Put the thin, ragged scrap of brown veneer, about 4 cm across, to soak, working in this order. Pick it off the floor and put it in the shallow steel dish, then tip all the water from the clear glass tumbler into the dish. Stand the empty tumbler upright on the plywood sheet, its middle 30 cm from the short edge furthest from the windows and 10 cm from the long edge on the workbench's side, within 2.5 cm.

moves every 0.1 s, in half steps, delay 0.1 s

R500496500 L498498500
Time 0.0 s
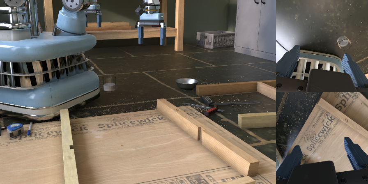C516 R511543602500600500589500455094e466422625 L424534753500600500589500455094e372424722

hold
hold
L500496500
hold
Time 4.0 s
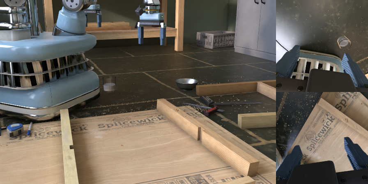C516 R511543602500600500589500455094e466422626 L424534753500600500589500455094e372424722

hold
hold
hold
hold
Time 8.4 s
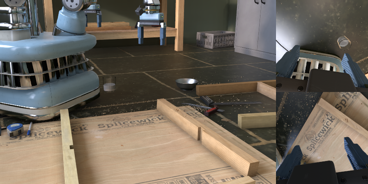C516 R511543602500600500589500455094e466422626 L424534753500600500589500455094e372424722

hold
hold
hold
hold
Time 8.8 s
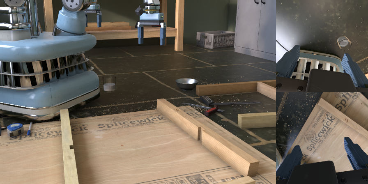C516 R511543602500600500589500455094e466422626 L424534753500600500589500455094e372424722

hold
hold
hold
hold
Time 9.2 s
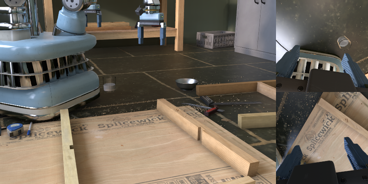C516 R511543602500600500589500455094e466422626 L424534753500600500589500455094e372424722

hold
hold
hold
hold
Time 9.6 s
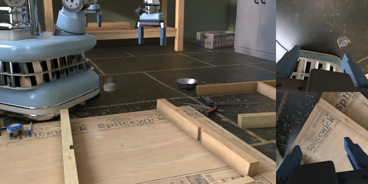C516 R511543602500600500589500455094e466422626 L424534753500600500589500455094e372424722

hold
hold
hold
hold
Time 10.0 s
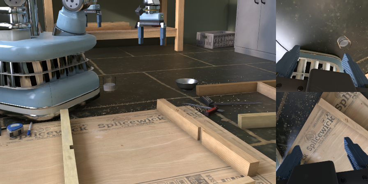C516 R511543602500600500589500455094e466422626 L424534753500600500589500455094e372424722

hold
hold
hold
hold
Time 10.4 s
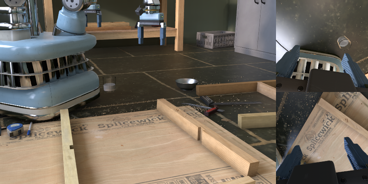C516 R511543602500600500589500455094e466422626 L424534753500600500589500455094e372424722

hold
hold
hold
hold
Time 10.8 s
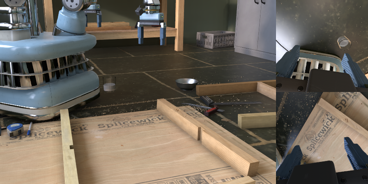C516 R511543602500600500589500455094e466422626 L424534753500600500589500455094e372424722

hold
hold
hold
hold
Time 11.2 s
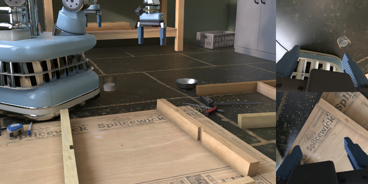C516 R511543602500600500589500455094e466422626 L424534753500600500589500455094e372424722

hold
hold
hold
hold
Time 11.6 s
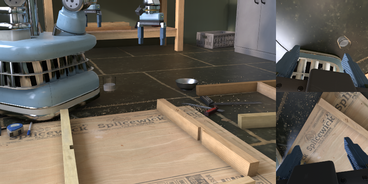C516 R511543602500600500589500455094e466422626 L424534753500600500589500455094e372424722

hold
hold
hold
hold
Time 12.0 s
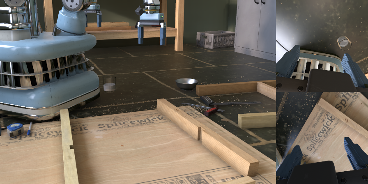C516 R511543602500600500589500455094e466422626 L424534753500600500589500455094e372424722

hold
hold
hold
hold
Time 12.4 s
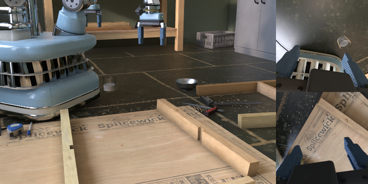C516 R511543602500600500589500455094e466422626 L424534753500600500589500455094e372424722

hold
hold
hold
hold
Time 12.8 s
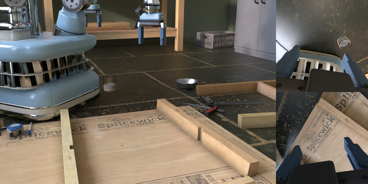C516 R511543602500600500589500455094e466422626 L424534753500600500589500455094e372424722

hold
hold
hold
hold
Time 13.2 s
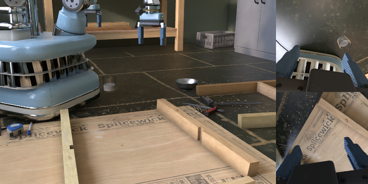C516 R511543602500600500589500455094e466422626 L424534753500600500589500455094e372424722

hold
hold
hold
hold
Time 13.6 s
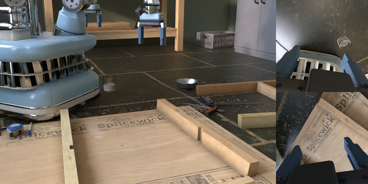C516 R511543602500600500589500455094e466422626 L424534753500600500589500455094e372424722

hold
hold
hold
hold
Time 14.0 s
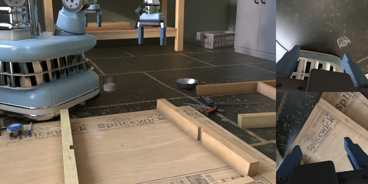C516 R511543602500600500589500455094e466422626 L424534753500600500589500455094e372424722

hold
hold
hold
hold
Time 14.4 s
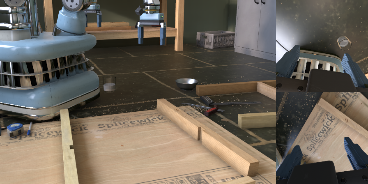C516 R511543602500600500589500455094e466422626 L424534753500600500589500455094e372424722

hold
hold
hold
hold
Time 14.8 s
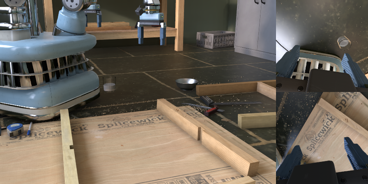C516 R511543602500600500589500455094e466422626 L424534753500600500589500455094e372424722

hold
hold
hold
hold
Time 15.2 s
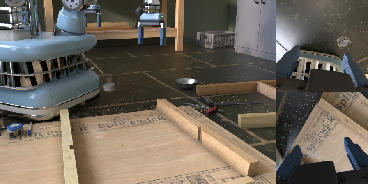C516 R511543602500600500589500455094e466422626 L424534753500600500589500455094e372424722

hold
hold
hold
hold
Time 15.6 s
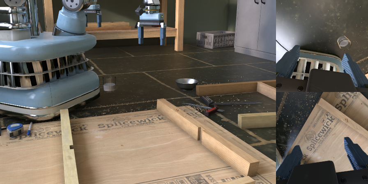C516 R511543602500600500589500455094e466422626 L424534753500600500589500455094e372424722

hold
hold
hold
hold
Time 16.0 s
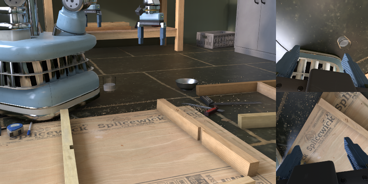C516 R511543602500600500589500455094e466422626 L424534753500600500589500455094e372424722

hold
hold
hold
hold
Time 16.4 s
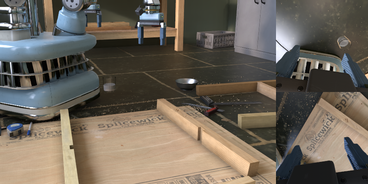C516 R511543602500600500589500455094e466422626 L424534753500600500589500455094e372424722

hold
hold
hold
hold
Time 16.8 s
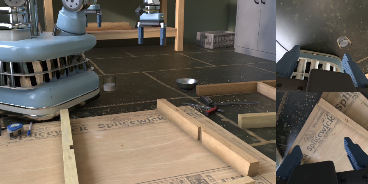C516 R511543602500600500589500455094e466422626 L424534753500600500589500455094e372424722

hold
hold
hold
hold
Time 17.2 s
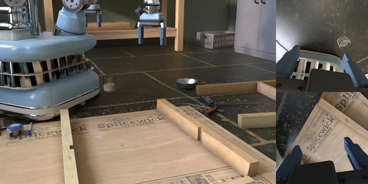C516 R511543602500600500589500455094e466422626 L424534753500600500589500455094e372424722

hold
hold
hold
hold
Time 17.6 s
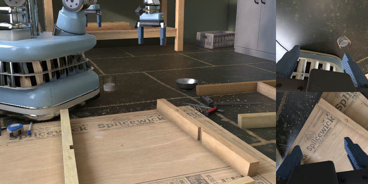C516 R511543602500600500589500455094e466422626 L424534753500600500589500455094e372424722

hold
hold
hold
hold
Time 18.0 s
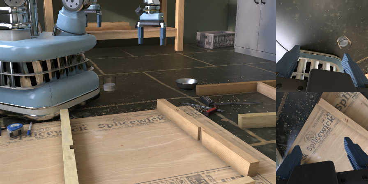C516 R511543602500600500589500455094e466422626 L424534753500600500589500455094e372424722

hold
hold
hold
hold
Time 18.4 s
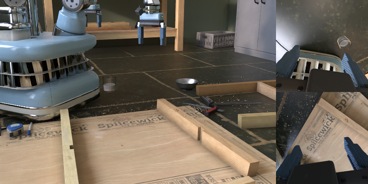C516 R511543602500600500589500455094e466422626 L424534753500600500589500455094e372424722

hold
hold
hold
hold
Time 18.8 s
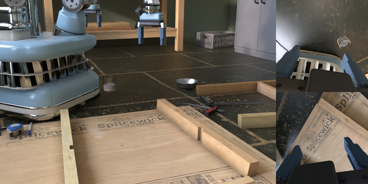C516 R511543602500600500589500455094e466422626 L424534753500600500589500455094e372424722

hold
hold
hold
hold
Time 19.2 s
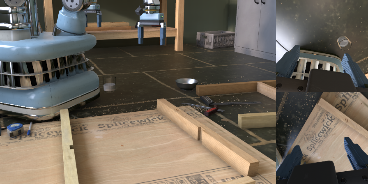C516 R511543602500600500589500455094e466422626 L424534753500600500589500455094e372424722

hold
hold
hold
hold
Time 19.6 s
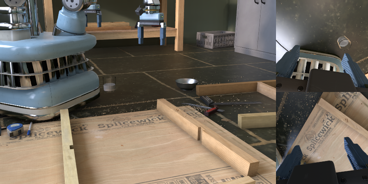C516 R511543602500600500589500455094e466422626 L424534753500600500589500455094e372424722

hold
hold
hold
hold
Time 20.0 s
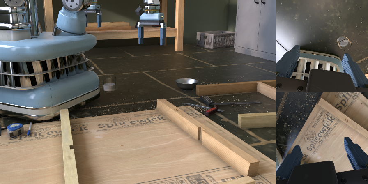C516 R511543602500600500589500455094e466422626 L424534753500600500589500455094e372424722

hold
hold
hold
hold
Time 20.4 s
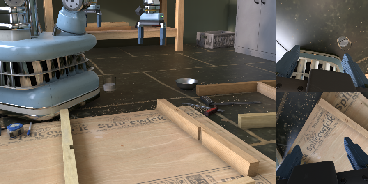C516 R511543602500600500589500455094e466422626 L424534753500600500589500455094e372424722

hold
hold
hold
hold
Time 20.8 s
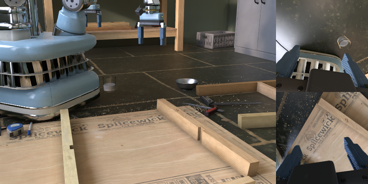C516 R511543602500600500589500455094e466422626 L424534753500600500589500455094e372424722

hold
hold
hold
hold
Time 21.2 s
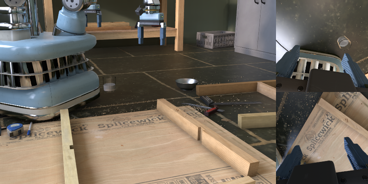C516 R511543602500600500589500455094e466422626 L424534753500600500589500455094e372424722

hold
hold
hold
hold
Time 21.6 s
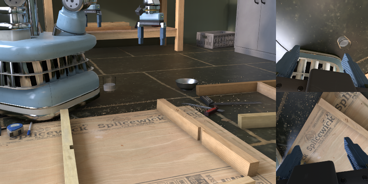C516 R511543602500600500589500455094e466422626 L424534753500600500589500455094e372424722

hold
hold
hold
hold
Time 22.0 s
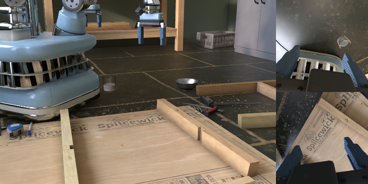C516 R511543602500600500589500455094e466422626 L424534753500600500589500455094e372424722

hold
hold
hold
hold
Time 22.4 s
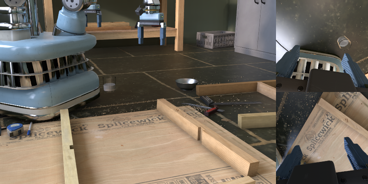C516 R511543602500600500589500455094e466422626 L424534753500600500589500455094e372424722

hold
hold
hold
hold
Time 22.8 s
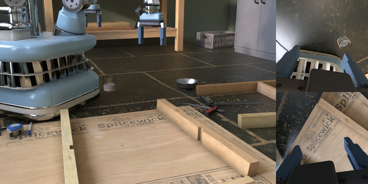C516 R511543602500600500589500455094e466422626 L424534753500600500589500455094e372424722

hold
hold
hold
hold
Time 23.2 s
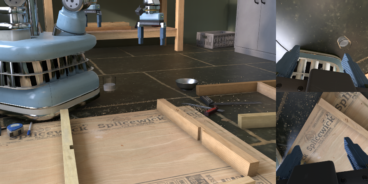C516 R511543602500600500589500455094e466422626 L424534753500600500589500455094e372424722

hold
hold
hold
hold
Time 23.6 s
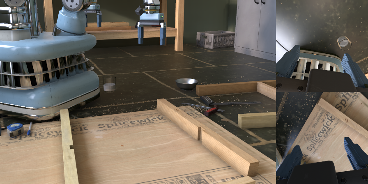C516 R511543602500600500589500455094e466422626 L424534753500600500589500455094e372424722

hold
hold
hold
hold
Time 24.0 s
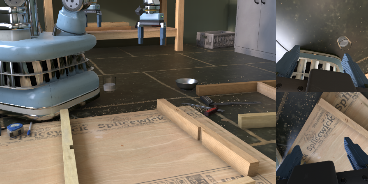C516 R511543602500600500589500455094e466422626 L424534753500600500589500455094e372424722

hold
hold
hold
hold
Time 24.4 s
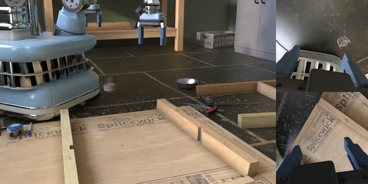C516 R511543602500600500589500455094e466422626 L424534753500600500589500455094e372424722

hold
hold
hold
hold
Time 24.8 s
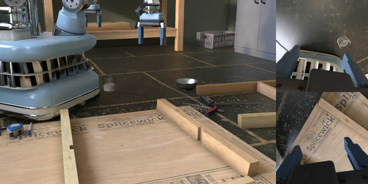C516 R511543602500600500589500455094e466422626 L424534753500600500589500455094e372424722

hold
hold
hold
hold
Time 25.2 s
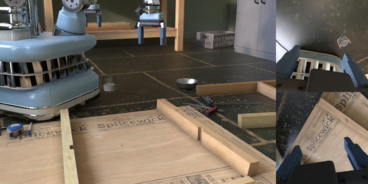C516 R511543602500600500589500455094e466422626 L424534753500600500589500455094e372424722

hold
hold
hold
hold
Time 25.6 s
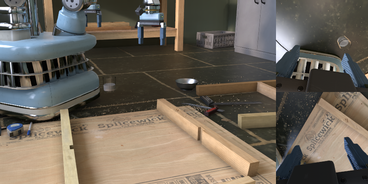C516 R511543602500600500589500455094e466422626 L424534753500600500589500455094e372424722

hold
hold
hold
hold
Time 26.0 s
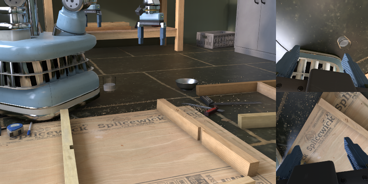C516 R511543602500600500589500455094e466422626 L424534753500600500589500455094e372424722

hold
hold
hold
hold
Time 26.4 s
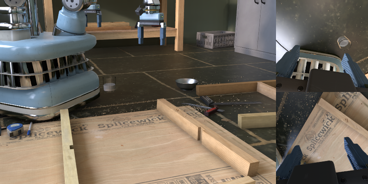C516 R511543602500600500589500455094e466422626 L424534753500600500589500455094e372424722

hold
hold
hold
hold
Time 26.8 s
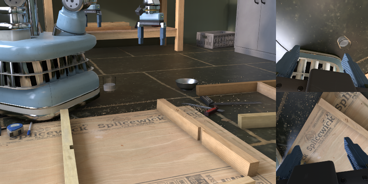C516 R511543602500600500589500455094e466422626 L424534753500600500589500455094e372424722

hold
hold
hold
hold
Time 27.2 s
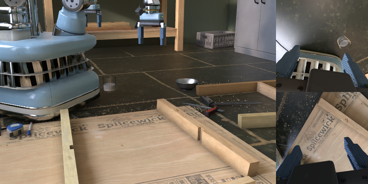C516 R511543602500600500589500455094e466422626 L424534753500600500589500455094e372424722

hold
hold
hold
hold
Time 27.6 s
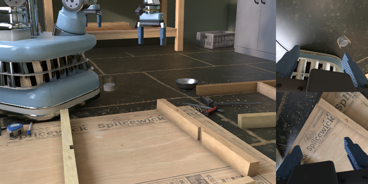C516 R511543602500600500589500455094e466422626 L424534753500600500589500455094e372424722

hold
hold
hold
hold
